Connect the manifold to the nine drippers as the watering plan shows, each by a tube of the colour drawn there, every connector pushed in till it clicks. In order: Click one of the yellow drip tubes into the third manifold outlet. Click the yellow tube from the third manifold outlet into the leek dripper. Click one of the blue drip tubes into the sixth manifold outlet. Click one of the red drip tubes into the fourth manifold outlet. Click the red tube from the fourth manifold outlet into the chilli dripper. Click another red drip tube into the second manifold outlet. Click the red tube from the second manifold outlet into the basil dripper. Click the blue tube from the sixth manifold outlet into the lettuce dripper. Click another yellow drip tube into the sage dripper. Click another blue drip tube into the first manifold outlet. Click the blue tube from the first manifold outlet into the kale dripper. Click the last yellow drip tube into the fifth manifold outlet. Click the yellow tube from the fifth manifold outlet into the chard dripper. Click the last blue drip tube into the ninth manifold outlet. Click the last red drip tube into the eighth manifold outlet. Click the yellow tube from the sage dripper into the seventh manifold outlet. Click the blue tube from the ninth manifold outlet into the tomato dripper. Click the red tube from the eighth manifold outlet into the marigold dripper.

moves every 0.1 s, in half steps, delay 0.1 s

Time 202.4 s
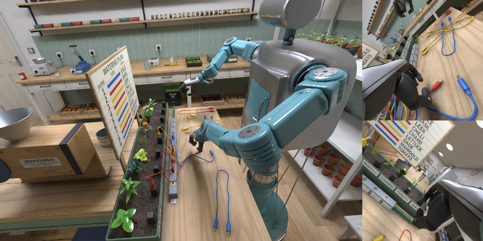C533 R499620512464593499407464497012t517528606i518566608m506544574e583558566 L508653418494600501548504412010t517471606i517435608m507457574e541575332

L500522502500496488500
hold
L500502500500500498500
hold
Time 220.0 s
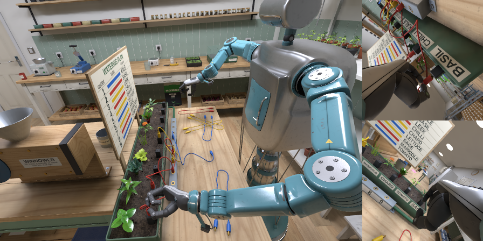C533 R499620512464593499407464497012t517528606i518566608m506544574e583558566 L464626323411505455545500411000t517461605i518441607m506457574e573578306

Lt501494497i501506497m500500497
Lt502492495i502507496m500500497
Lt502491494i502509495m500500497
Lt502488493i502512494m500500497
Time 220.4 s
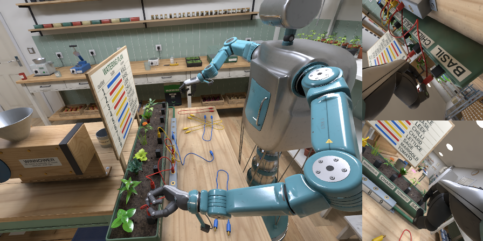C533 R499620512464593499407464497012t517528606i518566608m506544574e583558566 L463625323411504455545500411000t517460605i519443606m506457569e573578306

Lt502486492i502514492m500500497
L502508500t503481487i503519487m500500497
L502516500t504479486i503521485m500500497
L504522500t504479485i504521485m500499498
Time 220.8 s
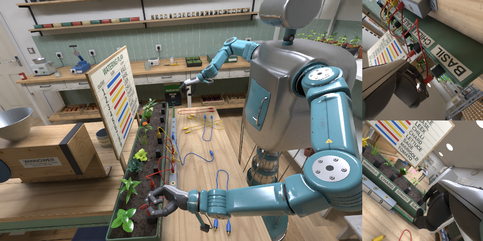C533 R499620512464593499407464497012t517528606i518566608m506544574e583558566 L463625323411504455545500411000t517459604i519443607m506457566e572578306

L506528500t505479485e492504506
L506534502i505522484m500499499
L506538500
L508544500
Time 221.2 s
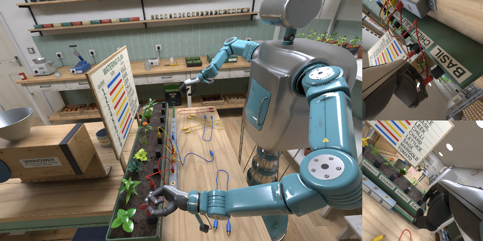C533 R499619512464593499407464497012t517528606i518566608m506544574e583558566 L463626323411503455545501411000t515458605i518443608m506456563e571578307

L510550500t507478484
L510552498
L510552498i506524482
hold
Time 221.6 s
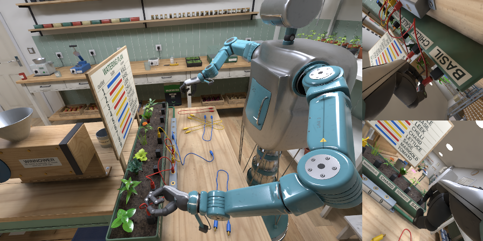C533 R499619512464593499407464497012t517528606i518566608m506544574e583558566 L463626323411501455545502411000t513457605i518443609m506455563e570579308

hold
L506522494498500496500
L502498492498500500500
L500494492498500502500t506485489i504519487m500500502
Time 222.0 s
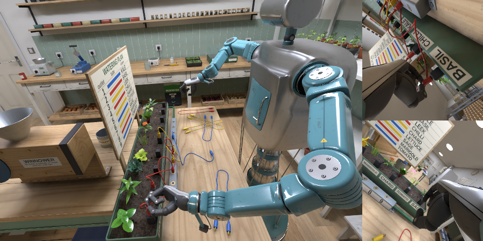C533 R499620512464593499407464497012t517528606i518566608m506544574e583558566 L463626323411502455545503411000t514458606i518443609m506455563e571579307

Lt504498497i502506495m500501507
L502498498t502508501i499496499m500501508
Lt502509502i499495500m500500506
L500502498500500500500t501508501i499494500m500500505
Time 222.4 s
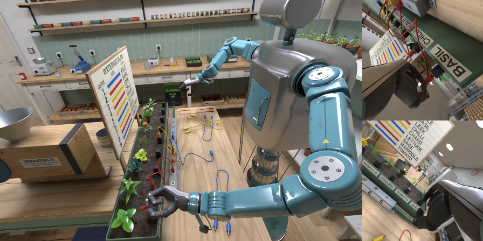C533 R499619512464593499407464497012t517528606i518566608m506544574e583558566 L463625323411501455545502411000t517462606i519442607m506457570e572578307

Lt500504500i499497500m500500502
Lt500501499m500500502
L500500502t500502500i500498500
L500502502
L502502504
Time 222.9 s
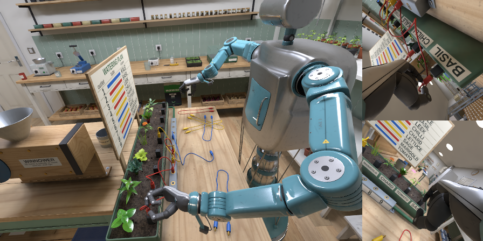C533 R499619512464593499407464497012t517528606i518566608m506544574e583558566 L463625322411501455545502411006t518468606i518438608m507456574e572578307

hold
hold
hold
L500500498t500499500
L500498496t500495498i500504499m500500499
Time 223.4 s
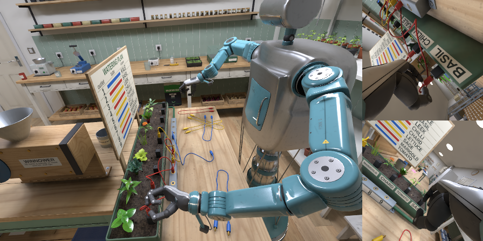C533 R499619512464593499407464497012t517528606i518566608m506544574e583558566 L464625323411501455545502411008t518470607i518436608m506456574e572579307

Lt500498500i500502500m500500501
Lt500496500i501504500m500500501
Li501504501
Li500504500
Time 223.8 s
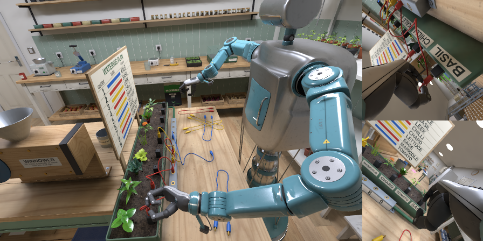C533 R499619512464593499407464497012t517528606i518566608m506544574e583558566 L464625322411501455545502411002t518466606i519440607m507456574e572578307

Lt500498500i500505500
Lt500498500i500505500
Lt500498500i500499500
Lt500498500i500499500
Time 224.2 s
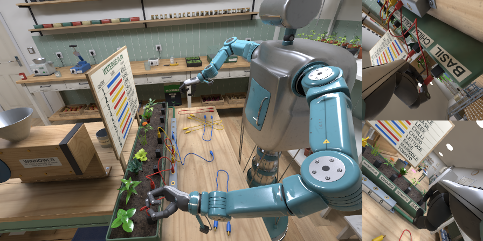C533 R499620512464593499407464497012t517528606i518566608m506544574e583558566 L464625322411501455545502411000t518463607i519444608m507456575e572578307

Lt500497497i501506497m500500499
Lt501491494i502513494m500500497
Lt502486490i504517489
Lm500500497
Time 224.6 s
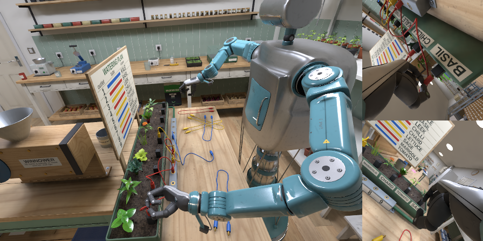C533 R499620512464593499407464497012t517528606i518566608m506544574e583558566 L463624323411500455545503411000t519462605i522446608m507456572e572578307

Lt501485490i501517488m500500497
Lm500500497
Lt502484491m500500497
Lm500500497
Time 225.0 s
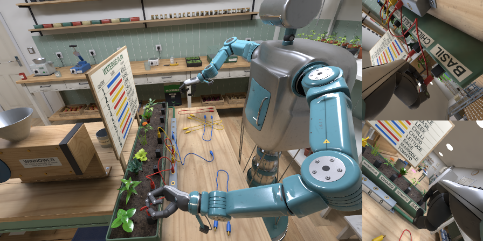C533 R499620512464593499407464497012t517528606i518566608m506544574e583558566 L464625322411501455545503411000t518462605i519446608m507456569e572578307

L500504500t503481488i504519486m500500497
L500510500t503478485i505522483m500500497
L500518502t504478484m500500497
L502524504t504477484i505523482
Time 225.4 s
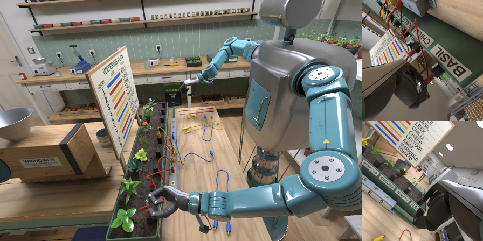C533 R499619512464593499407464497012t517528606i518566608m506544574e583558566 L463625323411500455545503411000t517461606i519446608m507456565e572578307

L504530504m500499498
L504536502
L504540500t506477483i506524480
L506546500
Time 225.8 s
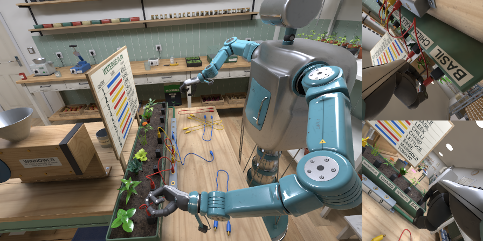C533 R499620512464593499407464497012t517528606i518566608m506544574e583558566 L463626324411499455545504411000t514460606i519446609m507455563e571580308

L508550500
L508550500
hold
hold
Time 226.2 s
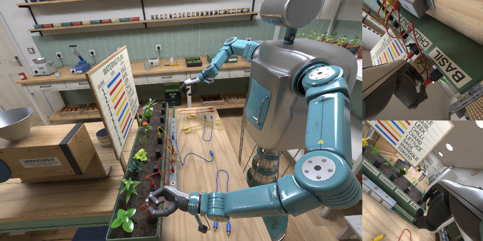C533 R499619512464593499407464497012t517528606i518566608m506544574e583558566 L463627324411498454546505411000t514460606i518445610m507455563e570581309

hold
L506534500
L504524498
L504516496
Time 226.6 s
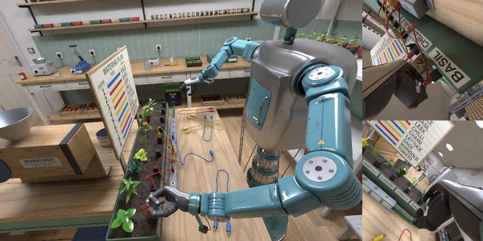C533 R499620512464593499407464497012t517528606i518566608m506544574e583558566 L463627324411499455545504411000t514460606i518445610m507455563e570581308

L502506496
L502496494
L502490492
L500490494
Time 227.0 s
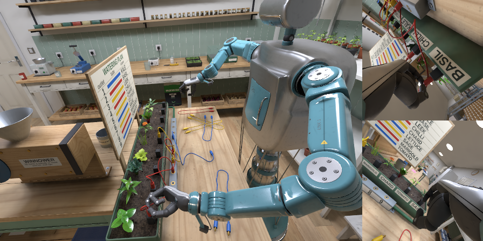C533 R499620512464593499407464497012t517528606i518566608m506544574e583558566 L464627323411501455545503411000t516461606i519446609m507455563e571580307

hold
hold
L500500500500500500500
hold
hold
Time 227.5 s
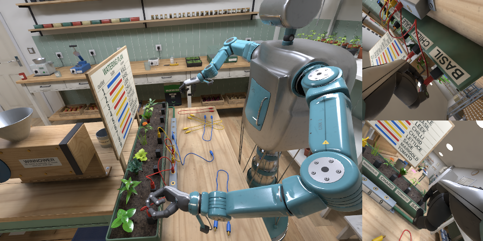C533 R499619512464593499407464497012t517528606i518566608m506544574e583558566 L464626323411502455545503411000t517461606i519446609m507455563e572579307

hold
Lt505477484i506523481
Lt503486491i503514489m500501504
Lt502499498i501500496m500501509
Lt501506500i499493498m499499508
Lt501507500i499493499m499500506
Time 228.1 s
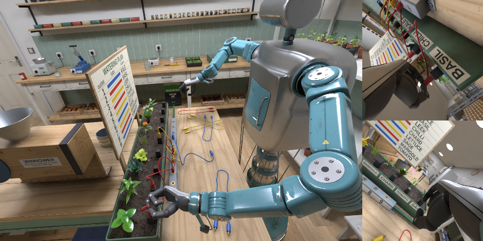C533 R499620512464593499407464497012t517528606i518566608m506544574e583558566 L464626323411501455545502411000t517461606i519444608m507456569e572579307

Lt500507501i498493500m500500502
Lt500503501i500498501m500500502
Lt500500501m500500502
L506496504t500504500i500496500
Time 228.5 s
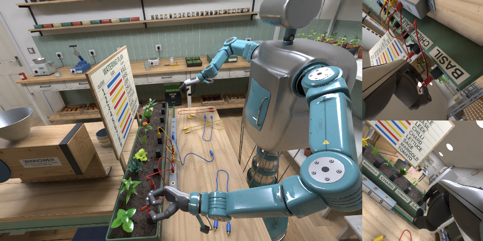C533 R499620512464593499407464497012t517528606i518566608m506544574e583558566 L464626323411502455545502411006t518468606i518438608m506456573e572579307

L517488515i499496500
L529480531504498498500
L538470551512494494500
L543464574520490491500
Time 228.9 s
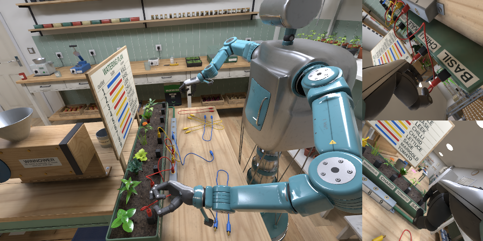C533 R499619512464593499407464497012t517528606i518566608m506544574e583558566 L468623327411504454546504411011t518472606i517434608m506456574e575578305

L545464592533486485500
L544468600541482482500t500499500i500501500e488492502
L544474602543480478500
L544482602545478476500
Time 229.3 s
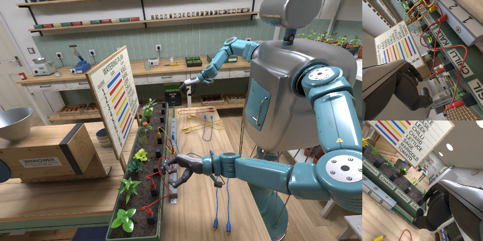C533 R499620512464593499407464497012t517528606i518566608m506544574e583558566 L478616347419526448557519420011t518472606i517434608m506456574e576575304

L544490598547478476500
L544496594549476474500
L545500592549476474500e444526542
L545502588549476476500
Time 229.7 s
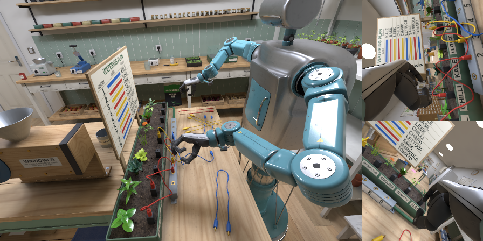C533 R499619512464593499407464497012t517528606i518566608m506544574e583558566 L489616367435558450574531440010t518471606i517435608m506456574e567579309

L547506584549476476500
L549514582551476474500
L551520580551476474500
L551528576549476476500e478546551
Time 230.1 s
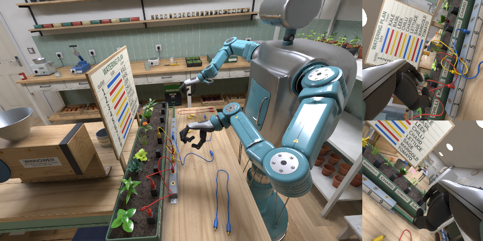C533 R499620512464593499407464497012t517528606i518566608m506544574e583558566 L500619386456584468588533467010t518471606i517435608m506456574e557587320

L555534572547476476500e490548548
L557542568547478476500e504554542
L560554564547478476500e521560535
L560566556545478478500e537560525
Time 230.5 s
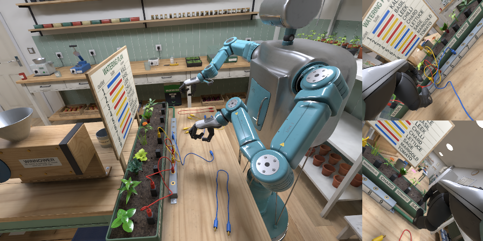C533 R499620512464593499407464497012t517528606i518566608m506544574e583558566 L513628402477597495597523493010t518471606i517435608m506456574e555598330

L558578546543480480500e552556514
L555586536539482479500e560548500
L545588524533484483500e560536492
L532580513527488487500e552524488
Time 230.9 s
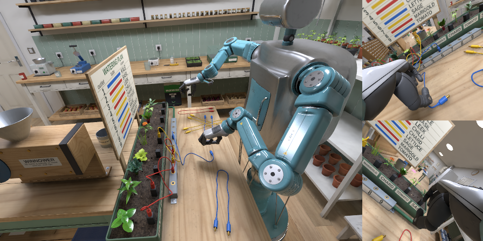C533 R499619512464593499407464497012t517528606i518566608m506544574e583558566 L525644413491597522599507513010t518471606i517435608m506456574e565610334

L518564505516494493500e538514489
L508544500508496496500e522508493
L502520500
L502506500
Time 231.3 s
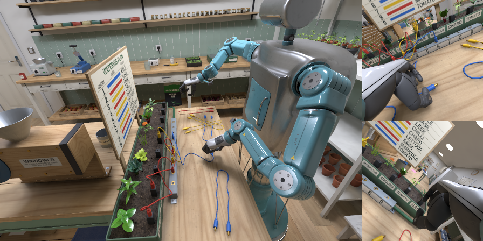C533 R499620512464593499407464497012t517528606i518566608m506544574e583558566 L529657414494595532598500518010t518471606i517435608m506456574e574613332

L500500500
hold
L500502502
L498506504
L498514506
L500526506
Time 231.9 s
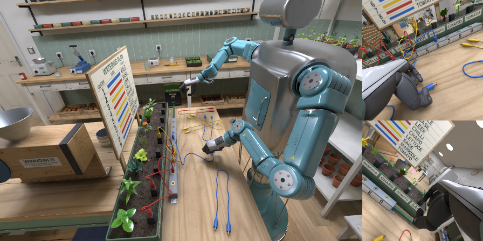C533 R499620512464593499407464497012t517528606i518566608m506544574e583558566 L529657415494595532598500518010t518471606i517435608m506456574e574614332

L500530504
L500526500
L500518498
hold
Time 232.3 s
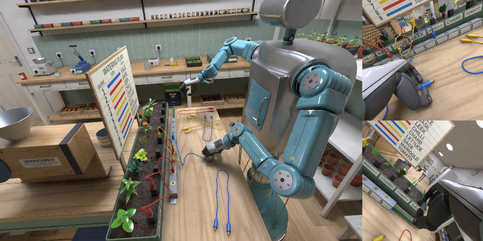C533 R499620512464593499407464497012t517528606i518566608m506544574e583558566 L529663415494595532598500518010t518471606i517435608m506456574e575615334

L500502500t500496500i501505500
hold
L500500502t500496500i501505500
Li501505500
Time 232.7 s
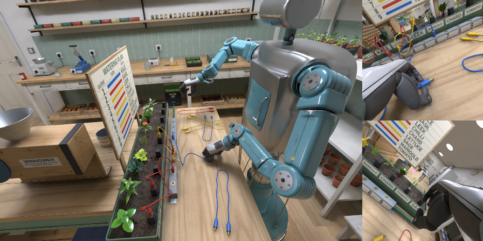C533 R499620512464593499407464497012t517528606i518566608m506544574e583558566 L529664415494595532598500518006t518468606i518438608m506456574e576615334

Lt500498500i500505500
Lt500501499i500502498
Lt500493495i501508494m500500498
Lt502485491i503514490m500500497
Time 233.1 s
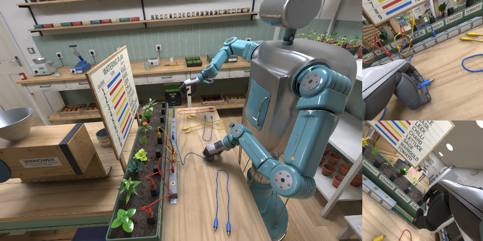C533 R499620512464593499407464497012t517528606i518566608m506544574e583558566 L529664416494595532598500518003t518468607i518442608m506456574e576616334

Lt502483490i503515490m500500497
Lt502484492i503515491m500500497
L498496500t502480489i504520488m500500497
L498480500t503478486i504522485m500500497
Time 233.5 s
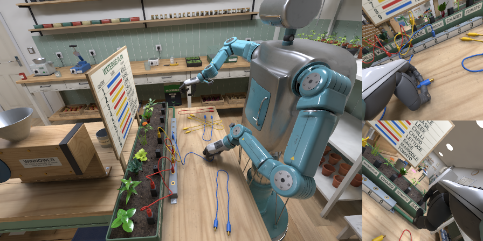C533 R499620512464593499407464497012t517528606i518566608m506544574e583558566 L529664416494595532598500518001t518465605i519443607m506456571e576616334

L496460500496502502500t503476485i505523484m500500497
L488436500484508505500t503475484i505523483m500500497e460484508
L478416499470514507500m500500497
L462406497458518510500
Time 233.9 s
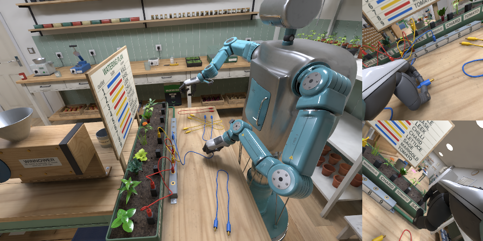C533 R499619512464593499407464497012t517528606i518566608m506544574e583558566 L527656415493596527599503516000t518465606i518443608m506456567e572614334

L448408492452522512500m500500497
L438416490447524514500e412448539
L430428487443524514500e417440535
L425438485443526514500e429438531
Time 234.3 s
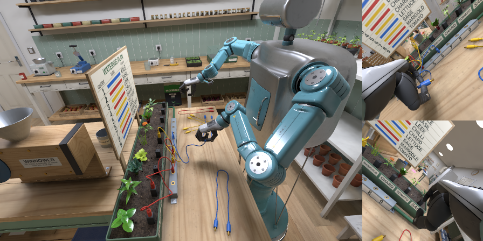C533 R499620512464593499407464497012t517528606i518566608m506544574e583558566 L517637413486599495599514497000t518465606i519443608m506456563e555606342

L423446485443526514500e439438524
L421454483443526516500e449436518
L417462481443526516500
L413472479443526516500
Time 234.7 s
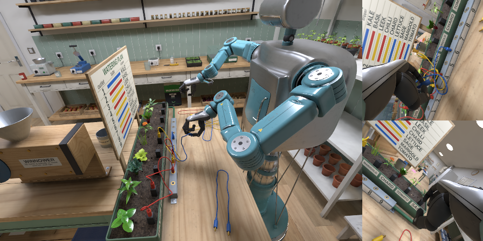C533 R499620512464593499407464497012t517528606i518566608m506544574e583558566 L500624408471587459594518472000t518465606i519443608m506456563e541593348

L409478477443526516500
L405486474445524516500e480454505
L401496472449524514500e484462505
L407514474456522512500t504475482i506525481m500499500e490478506
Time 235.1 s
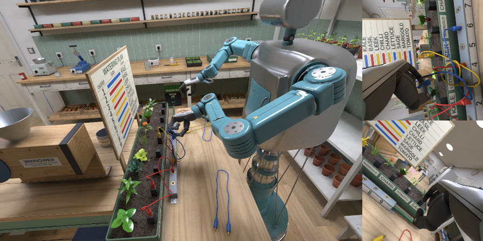C533 R499620512464593499407464497012t517528606i518566608m506544574e583558566 L480618402453559435585511449000t518465606i519443608m506456563e535582350

L419528477464518509500e494494510
L447538484478512505500e500506510
L472538491490508504500
L492526498
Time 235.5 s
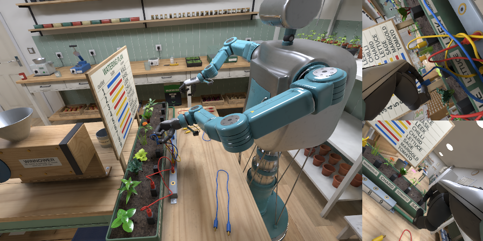C533 R499620512464593499407464497012t517528606i518566608m506544574e583558566 L462622397441537428578501437001t518465606i518443608m506455563e534580352

L498512500
hold
hold
L504504502496500498500
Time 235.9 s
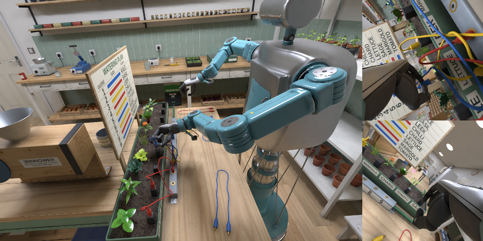C533 R499620512464593499407464497012t517528606i518566608m506544574e583558566 L461625397440535429577501436001t519465606i518443608m506455563e534581353

L504508504492500498500
L502510504
L502508502498500500500
L500508500
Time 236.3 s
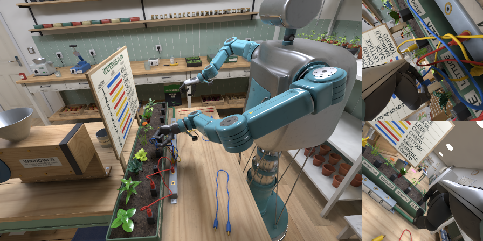C533 R499620512464593499407464497012t517528606i518566608m506544574e583558566 L461627397440533427576498436000t519465606i518443608m506455563e534582354

L500510500
L500514500
L502518500500500498500
L502520500
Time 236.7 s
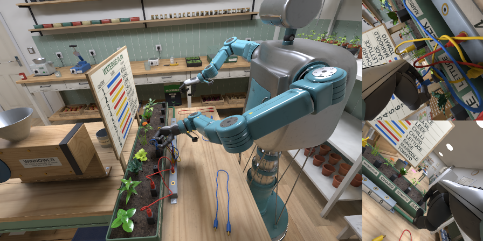C533 R499619512464593499407464497012t517528606i518566608m506544574e583558566 L461628397440533427577498436000t518465606i518443608m506455563e534583355

L502522498498500496500
hold
hold
L502508498500500498500
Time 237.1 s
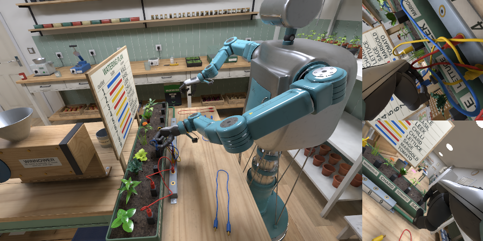C533 R499619512464593499407464497012t517528606i518566608m506544574e583558566 L461629397440533427576497436000t517464606i518443609m506455563e534583355

L502502498
L502502498500500500500
hold
hold
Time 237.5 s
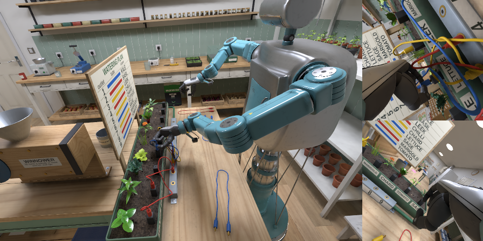C533 R499620512464593499407464497012t517528606i518566608m506544574e583558566 L461629397440533427576497436000t518464606i518443609m506455563e534583355

Lt503475483
Lt502481488i504519486m500501502
Lt500492496i501507495m500500506
Lt500502500i500497499m500501510
Lt500503500i500496499
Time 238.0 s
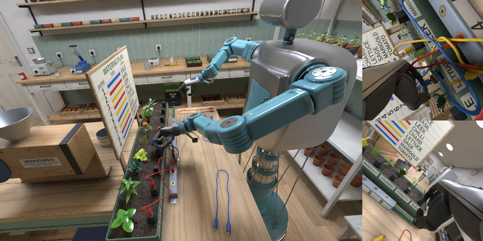C533 R499619512464593499407464497012t517528606i518566608m506544574e583558566 L461629397440533427576497436000t518465606i518443609m506456565e534583355

Lt500503500i500497499
Lt500503500i500497499m500500502
L500496500494498508500t499503501i499495500
L500492502485498515500m500500501
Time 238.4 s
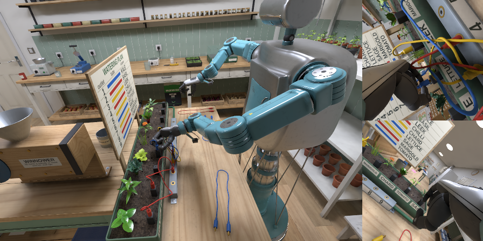C533 R499620512464593499407464497012t517528606i518566608m506544574e583558566 L462629397440532427577497436006t518468606i518437607m506456574e534584355

L502492502481500519500t500501500i500499500
L502490500481500519500i500501500
L502490500481500517500e495502520
L500492502483500517500
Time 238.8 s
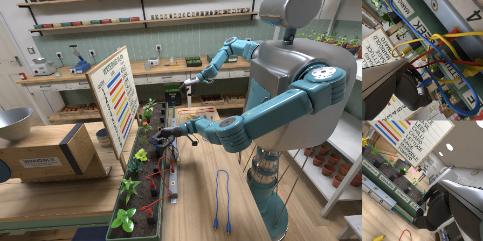C533 R499620512464593499407464497012t517528606i518566608m506544574e583558566 L462627397437517424577499436009t517470606i518435607m506456574e534585358

L500496502490500512500
hold
hold
L498500500t500498500i500503500
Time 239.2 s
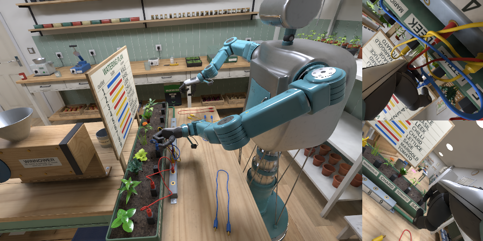C533 R499619512464593499407464497012t517528606i518566608m506544574e583558566 L462626397437505423577500437009t518470606i518435608m506456574e534586361

L496500500i500502499
Lt500493497i501507497m500500498
Lt500497500i500504500m500500501
Lt500498501i500503502m500500501
